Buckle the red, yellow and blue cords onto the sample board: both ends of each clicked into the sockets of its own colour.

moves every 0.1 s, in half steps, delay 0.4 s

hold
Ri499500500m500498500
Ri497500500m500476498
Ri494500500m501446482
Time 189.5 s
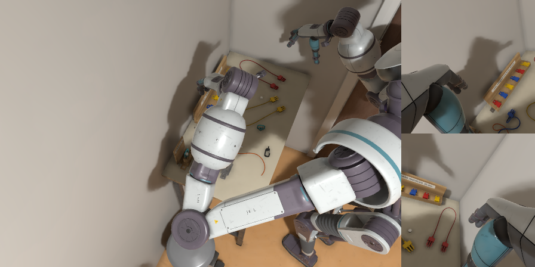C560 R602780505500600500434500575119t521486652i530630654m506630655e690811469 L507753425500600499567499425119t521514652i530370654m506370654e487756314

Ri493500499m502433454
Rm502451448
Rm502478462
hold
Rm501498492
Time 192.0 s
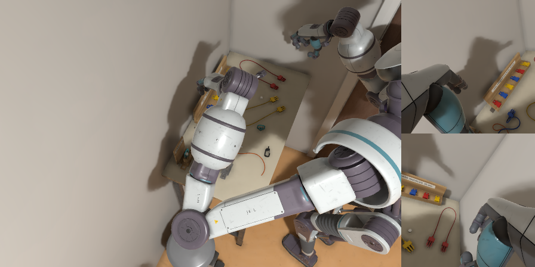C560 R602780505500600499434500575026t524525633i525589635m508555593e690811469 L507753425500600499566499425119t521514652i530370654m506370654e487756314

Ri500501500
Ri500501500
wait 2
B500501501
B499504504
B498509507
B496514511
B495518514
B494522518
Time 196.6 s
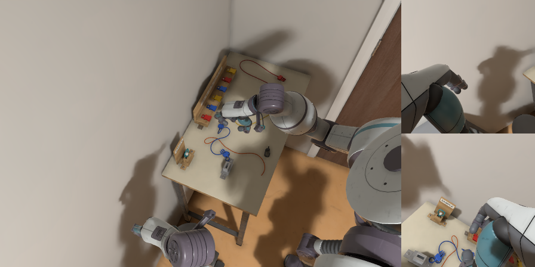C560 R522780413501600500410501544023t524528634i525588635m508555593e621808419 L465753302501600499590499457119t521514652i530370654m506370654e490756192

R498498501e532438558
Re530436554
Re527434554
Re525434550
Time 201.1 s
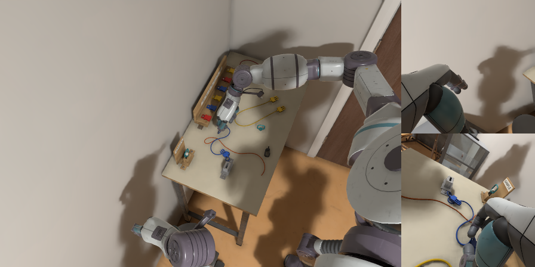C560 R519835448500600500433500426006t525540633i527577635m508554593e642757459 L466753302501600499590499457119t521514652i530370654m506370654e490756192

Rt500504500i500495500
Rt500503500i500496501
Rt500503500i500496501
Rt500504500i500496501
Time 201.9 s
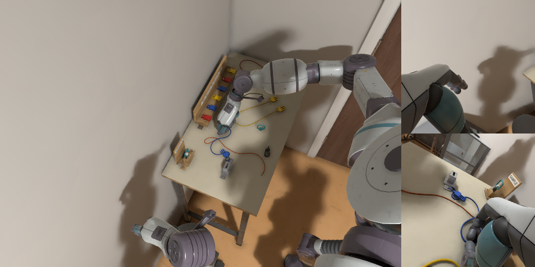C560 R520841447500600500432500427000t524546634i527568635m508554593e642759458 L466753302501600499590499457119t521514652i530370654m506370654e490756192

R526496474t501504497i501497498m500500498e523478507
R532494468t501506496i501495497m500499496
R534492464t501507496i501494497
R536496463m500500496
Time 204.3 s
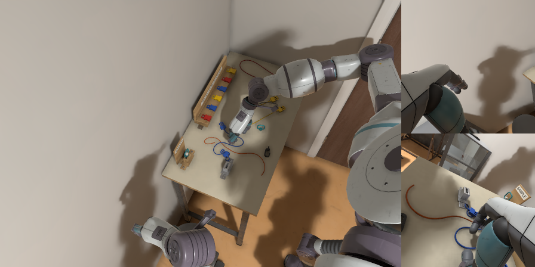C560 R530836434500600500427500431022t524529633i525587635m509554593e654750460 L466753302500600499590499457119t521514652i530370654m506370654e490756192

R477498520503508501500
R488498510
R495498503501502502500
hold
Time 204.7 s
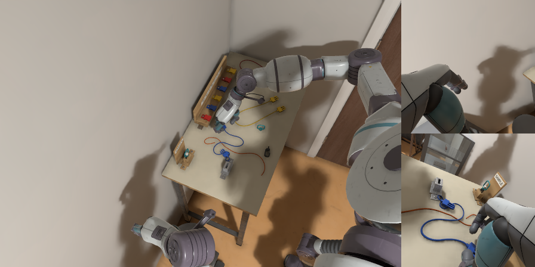C560 R517833446500600499420500441022t524529633i525587635m509554593e645754460 L465753303500600499590499457119t521514652i530370654m506370654e490756192

hold
hold
R501504497500506500500
R501508497500514500500
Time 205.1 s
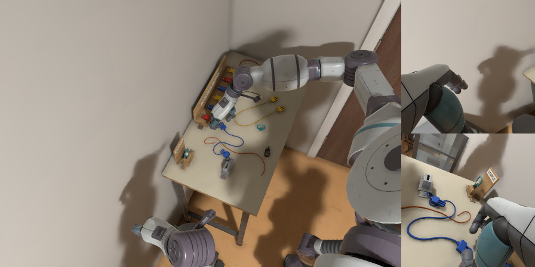C560 R514833449500600500417500444022t524529633i525587635m509554593e642756460 L465753303501600499590499457119t521514652i530370654m506370654e490756192

R501512497498522501500
R501516497498526501500t500502500i500499500
R502524496500522500500t500505500i500495500
R501526497500514500500
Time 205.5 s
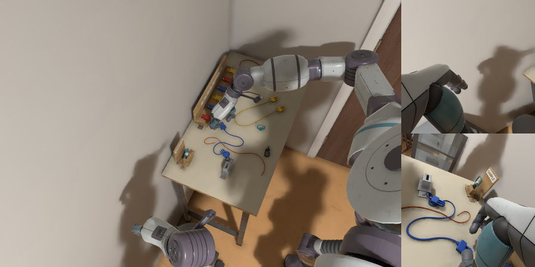C560 R514833448500600500416500445022t524529633i525587635m509554593e643755460 L465753303501600499590499457119t521514652i530370654m506370654e490756192

R500524500500508500500i501495500
R501520502t500502500i501495500
R500512500i501495500
Rt500502500i500495500
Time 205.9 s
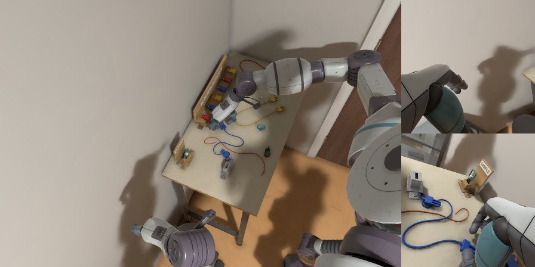C560 R514836448500600500409500459021t524529633i525587635m509554593e645756459 L466753303501600499590499457119t521514652i530370654m506370654e490756192

Rt500499500i500495500
Rt500502499i500498499m500500499
Rt501506497i501495497m500500497
Rt501510496i501493496m500499496
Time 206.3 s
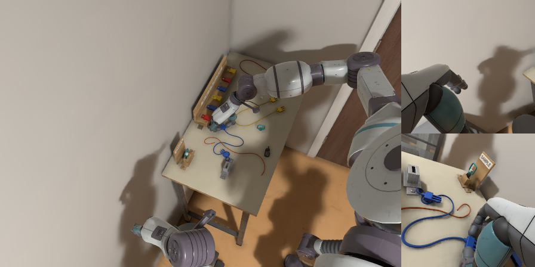C560 R514841448500600500407500463012t524534633i526579635m509554593e645757459 L465753303501600499590499457119t521514652i530370654m506370654e490756192

Rt501508497m500500496
Rt501509497i502491496m500500496
Rm500500496
R500498500m500500496
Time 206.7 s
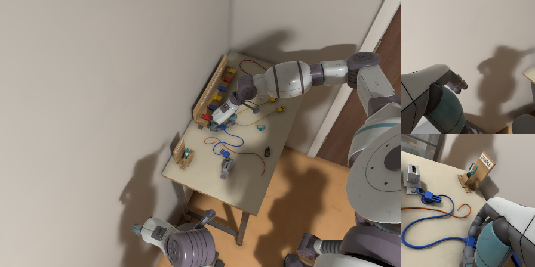C560 R514841448500600500407500463010t524535633i526577635m509554591e645757459 L466753303501600499590499457119t521514652i530370654m506370654e490756192

R500484500i501490496m500500496
R502466503500498500500
R509448511500488500500m500500496
R517440520500476500500
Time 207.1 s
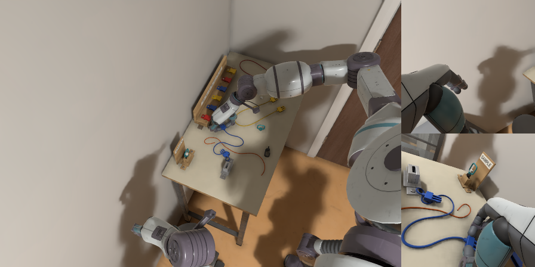C560 R514841448500600500407500463009t525536633i527577635m509554586e645757459 L466753303501600499590499457119t521514652i530370654m506370654e490756192

R523458533500458500500
R528484544502442499500t500509497m500502498
R518504550499432498500e451516501
R504514550499432498500
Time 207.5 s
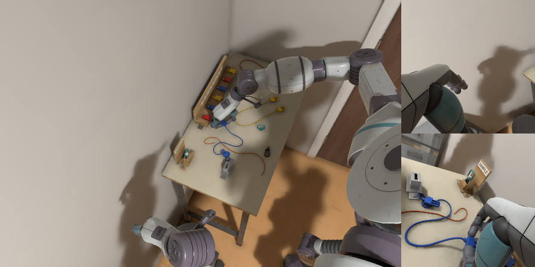C560 R515833449500600500409500458009t525536633i526577635m509554581e646754460 L465753303501600499590499457119t521514652i530370654m506370654e490756192

R486520542499446498500
R478520528501464497500
R479514516501480497500
R485508507
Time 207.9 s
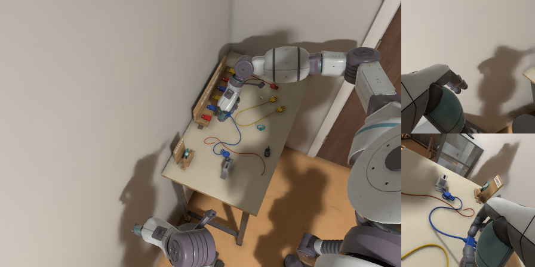C560 R520829458499600500435500424010t524536633i526577635m509556579e643753461 L466753303500600499590499457119t521514652i530370654m506370654e490756192

R492504503
hold
hold
hold
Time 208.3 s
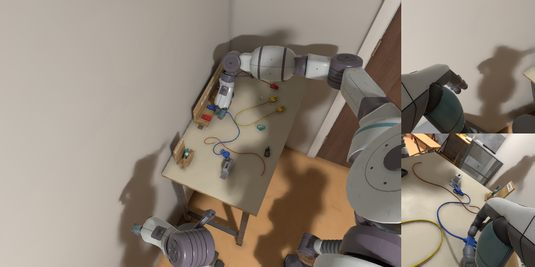C560 R516833464500600500455499411010t524536633i526577635m509556578e629759459 L465753303501600499590499457119t521514652i530370654m506370654e490756192

R498500501
R498496504500504500500
R494496506
R493498504
R493502500
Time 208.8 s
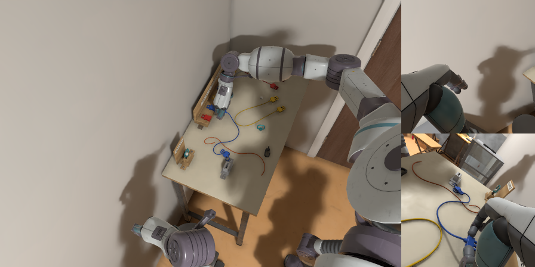C560 R515833464500600500455500411010t524536633i526577635m509556578e627760459 L466753303501600499590499457119t521514652i530370654m506370654e490756192

R493504500
R494504499
R494504499
R494502502
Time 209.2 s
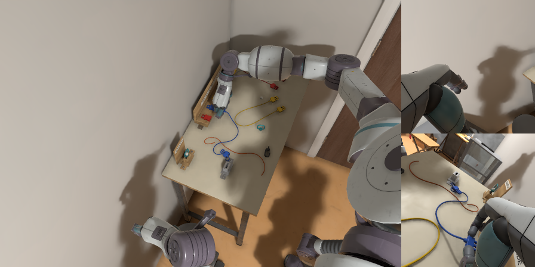C560 R514833465500600500453500412010t524536633i526577635m509556578e626760459 L466753303501600499590499457119t521514652i530370654m506370654e490756192

R495500503
R493498504
R493498504
R492498505
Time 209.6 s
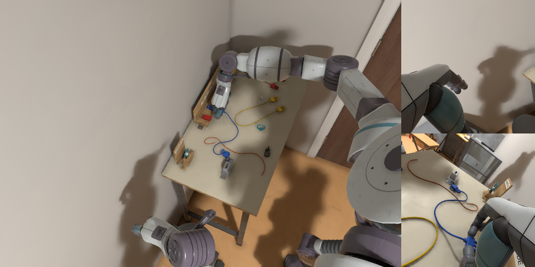C560 R513834465500600500453500412010t524536633i526577635m509556578e625760459 L466753303501600499590499457119t521514652i530370654m506370654e490756192

R492498505
R492500505
R492500505
R490500506
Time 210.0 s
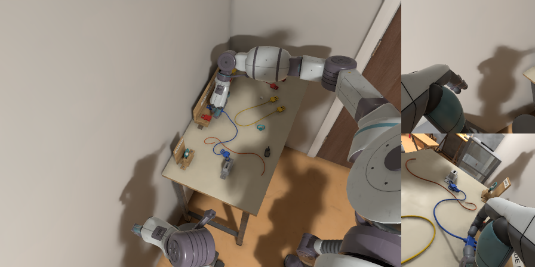C560 R511833466500600500453500412010t524536633i526577635m509556578e623761459 L465753303501600499590499457119t521514652i530370654m506370654e490756192

R490500506
R492500505
hold
hold
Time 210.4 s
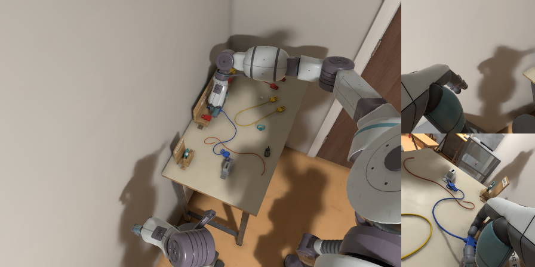C560 R509833467500600500453500412010t524536633i526577635m509556578e621761458 L466753302501600499590499457119t521514652i530370654m506370654e490756192

R497500502
R493500504t502516494i504483491m500500502
R490498506t504526487i506474483
R485498507t504530484i506470480m500500501
R482500509t503531483i505469479
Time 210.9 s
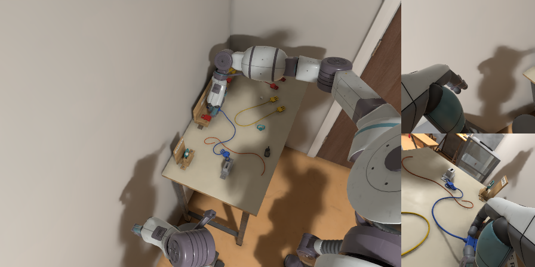C560 R508833467500600500453500412010t524536633i526578635m509556578e619762458 L466753302500600499590499457119t521514652i530370654m506370654e490756192

R477500512t503532482i506469480m500500499
R475500513
R475500513m500500499
hold
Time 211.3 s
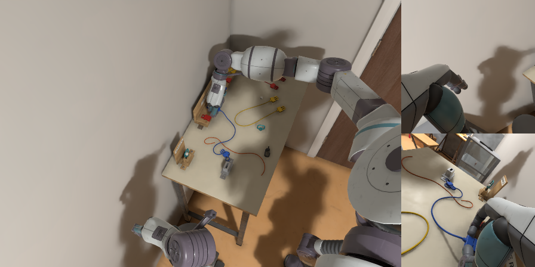C560 R508833468500600500454500411009t526537633i527577635m509556580e618762458 L466753302500600499590499457119t521514652i530370654m506370654e490756192

hold
hold
R487502509t499525487i504476486
R496502505t499509496i501491496
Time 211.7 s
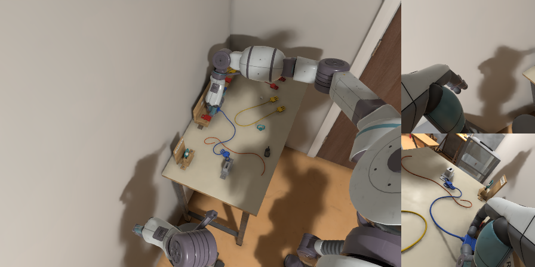C560 R507833468500600500454500411009t529537634i527577636m509556579e616762457 L466753302500600500590500457119t521514652i530370654m506370654e490756192

R503502501t500499500i501500500
R508500497i500501500
R511494495t500499500i500501500
R516484492500502500500t501499500i500501500
R532470475t501497500i500503500e546476513
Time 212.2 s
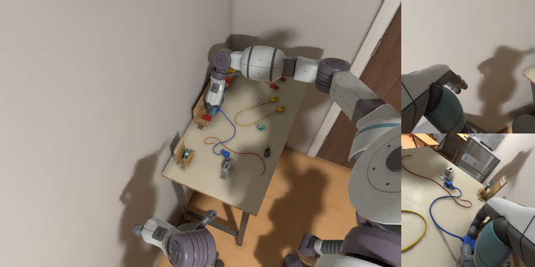C560 R507833468499600500454500411010t529536634i527577636m509556579e617762458 L466753302500600499590499457119t521514652i530370654m506370654e490756192

R546464456500504500500t499494500i499507500m500499504e567468516
R544474427498508501500t497493499i498509499m500500507e571476511
R529490401497514499500t496496499m500500507e564486504
R511498388497520499500t496499499m500500508e548492500
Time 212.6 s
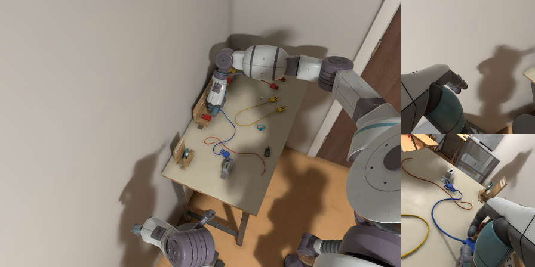C560 R509831467500600501453500412012t530534634i527579636m509556579e621761458 L465753303501600499590499457119t521514652i530370654m506370654e490756192

R498504385498524501500t497501500m500500506e532498498
R493514388498524501500m500499506
R493522393498524501500
R495526406498524501500
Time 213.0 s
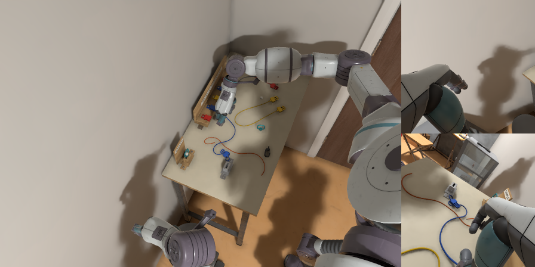C560 R517826449500600501446501416023t527528633i526588635m509555586e635756461 L466753303501600499590499457119t521514652i530370654m506370654e490756192

R495526425498520501500
R496518450498514501500
R497510469498508501500
R499504487
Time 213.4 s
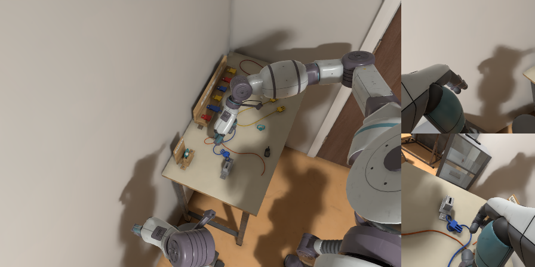C560 R516829426500600501432501427022t524529633i525588635m509554593e640757460 L465753303501600499590499457119t521514652i530370654m506370654e490756192

hold
hold
R500500500
R501500497
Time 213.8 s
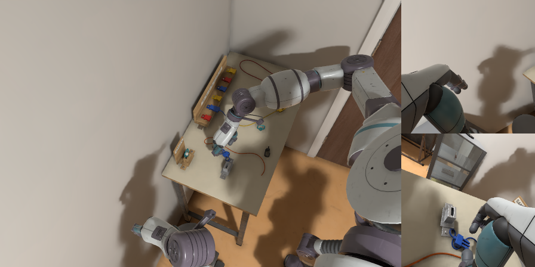C560 R515832416500600500425500434022t524529633i525588635m509554593e640760458 L466753303501600499590499457119t521514652i530370654m506370654e490756192

R501504494502500496500
R502508489507500493500
R502512485511500491500
R503514482510500489500t500501500i500498500
R502518485507500493500t500505500i500495500
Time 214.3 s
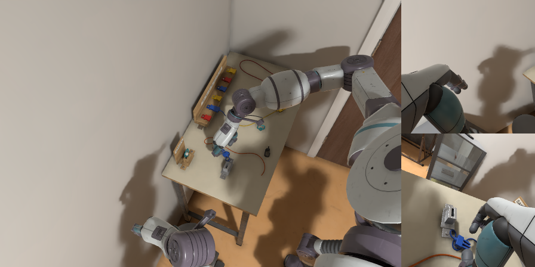C560 R515832416500600500425500434022t524529633i525588635m509554593e641760458 L466753303501600499590499457119t521514652i530370654m506370654e490756192

R502522492506500494500
R501520497i500495500
R500516500i501495500
R500510500t500501500i501495500
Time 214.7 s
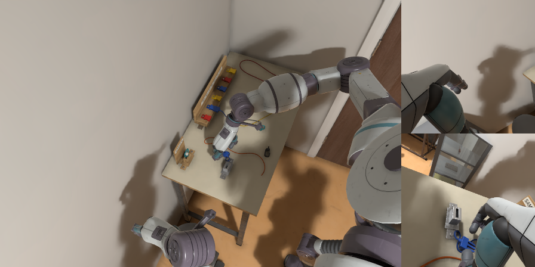C560 R516835413507600506425509434022t524529633i525588635m509554593e637762458 L466753303501600499590499457119t521514652i530370654m506370654e490756192

R500504500t500502500i501495500
Rt500503500i500495500
Rt500501500i500498500
Rt500502499i500498499m500500499
